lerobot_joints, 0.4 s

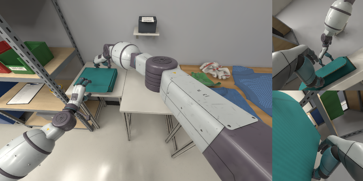R joints 106 -10 -91 31 100 -35 -60, 970 289 58, 45 1 -89, 12 99 7, 76, tips 21 10 153, 30 107 155, 6 106 155. L joints 19 53 -17 122 -52 -33 95, 685 321 84, 84 -3 -55, -55 3 -84, 66, tips 21 -15 153, 30 -101 155, 6 -101 155. Torso joints 432. Base. Head 0 48. Camera 216 0 584, 67 0 -74, 0 -100 0
{"right_j1.pos": 105.7, "right_j2.pos": -10.1, "right_j3.pos": -90.9, "right_j4.pos": 30.7, "right_j5.pos": 100.0, "right_j6.pos": -34.8, "right_j7.pos": -60.0, "right_grip.pos": 64, "right_thumb_x.pos": 21.4, "right_thumb_y.pos": 9.9, "right_thumb_z.pos": 153.1, "right_index_x.pos": 30.0, "right_index_y.pos": 107.0, "right_index_z.pos": 155.2, "right_middle_x.pos": 5.8, "right_middle_y.pos": 106.1, "right_middle_z.pos": 154.6, "left_j1.pos": 18.9, "left_j2.pos": 52.8, "left_j3.pos": -17.1, "left_j4.pos": 122.3, "left_j5.pos": -52.1, "left_j6.pos": -32.9, "left_j7.pos": 95.2, "left_grip.pos": 55, "left_thumb_x.pos": 21.2, "left_thumb_y.pos": -14.9, "left_thumb_z.pos": 153.3, "left_index_x.pos": 30.0, "left_index_y.pos": -100.9, "left_index_z.pos": 154.7, "left_middle_x.pos": 5.6, "left_middle_y.pos": -101.4, "left_middle_z.pos": 154.7, "t1.pos": 432.2, "forward.pos": 0.0, "left.pos": 0.0, "turn_left.pos": 0.0, "pan.pos": 0.0, "tilt.pos": 48.1}

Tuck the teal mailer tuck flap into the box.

{"right_j1.pos": 105.6, "right_j2.pos": -10.2, "right_j3.pos": -90.9, "right_j4.pos": 30.6, "right_j5.pos": 100.0, "right_j6.pos": -34.8, "right_j7.pos": -60.1, "right_grip.pos": 64, "right_thumb_x.pos": 22.0, "right_thumb_y.pos": 10.3, "right_thumb_z.pos": 153.2, "right_index_x.pos": 29.7, "right_index_y.pos": 105.7, "right_index_z.pos": 154.1, "right_middle_x.pos": 5.9, "right_middle_y.pos": 106.0, "right_middle_z.pos": 154.6, "left_j1.pos": 19.4, "left_j2.pos": 52.6, "left_j3.pos": -17.3, "left_j4.pos": 121.8, "left_j5.pos": -51.9, "left_j6.pos": -32.7, "left_j7.pos": 95.0, "left_grip.pos": 56, "left_thumb_x.pos": 21.4, "left_thumb_y.pos": -14.6, "left_thumb_z.pos": 153.3, "left_index_x.pos": 30.0, "left_index_y.pos": -101.2, "left_index_z.pos": 154.7, "left_middle_x.pos": 5.5, "left_middle_y.pos": -101.6, "left_middle_z.pos": 154.7, "t1.pos": 432.2, "forward.pos": 0.0, "left.pos": 0.0, "turn_left.pos": 0.0, "pan.pos": 0.0, "tilt.pos": 48.1}
